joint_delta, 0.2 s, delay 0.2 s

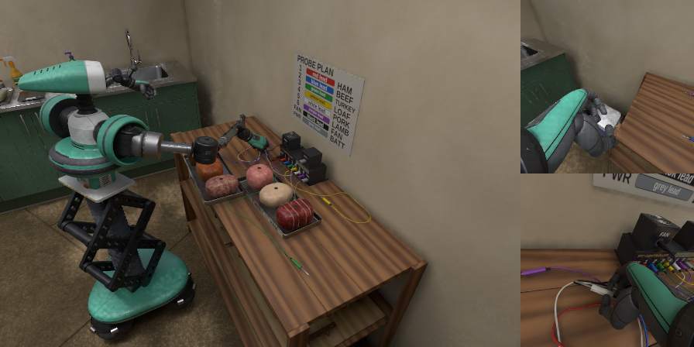R joints 76 55 -80 73 39 -58 104, 672 -423 36, 37 16 -91, 46 -89 3, 0, tips 19 36 106, 19 57 108, 6 44 68, -9 40 60, -21 40 54. L joints 53 61 -27 117 64 -75 73, 538 210 244, 17 -57 -81, -94 -33 3, 11, tips 18 -29 106, 17 -66 108, 6 -44 74, -10 -40 66, -22 -40 59. Torso joints 263. Base. Camera -571 -1210 905, 69 44 -57, 53 -85 0

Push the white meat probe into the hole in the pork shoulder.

R517496498502506474462500t502522485i506478483m500500496r499501497l500501498 L500500500500500500500501i500500500m500500500r500500500l500500500
